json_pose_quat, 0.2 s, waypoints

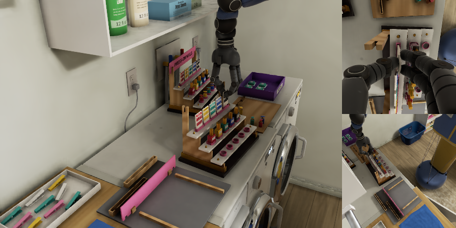R 886 -290 204, -5 1 -100, -99 9 5, 0, tips 0 -11 177, 15 11 178, -15 12 178. Camera 431 815 720, 48 -75 -46, -85 -53 -4
{"arm": {"position": [0.886, -0.290, 0.204], "rotation": [0.015, 0.673, -0.739, -0.021], "gripper": 0.000, "thumb": [0.000, -0.011, 0.177], "index": [0.015, 0.011, 0.178], "middle": [-0.015, 0.012, 0.178]}}

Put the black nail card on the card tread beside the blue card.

{"arm": {"position": [0.887, -0.290, 0.198], "rotation": [0.014, 0.673, -0.739, -0.022], "thumb": [0.000, -0.009, 0.176], "index": [0.015, 0.009, 0.178], "middle": [-0.015, 0.011, 0.178]}}
